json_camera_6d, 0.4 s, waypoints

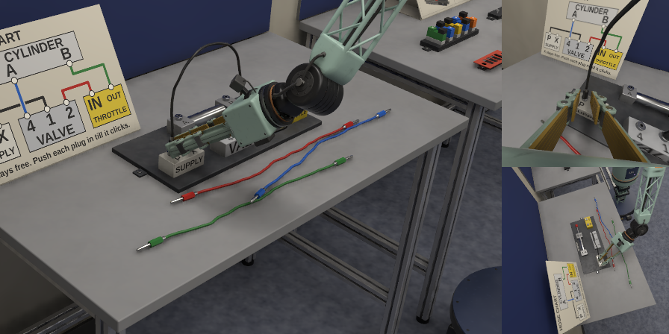R -146 -49 1768, -79 29 54, 40 -44 81, 28. Camera 977, 8 -85 -52
{"arm": {"position": [-0.146, -0.049, 1.768], "rotation": [-0.472, -0.851, -0.230, 0.397, -0.439, 0.806], "gripper": 0.028}}

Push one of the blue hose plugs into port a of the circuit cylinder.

{"arm": {"position": [-0.079, -0.076, 1.722], "rotation": [-0.469, -0.859, 0.206, 0.591, -0.131, 0.796], "gripper": 0.029}}
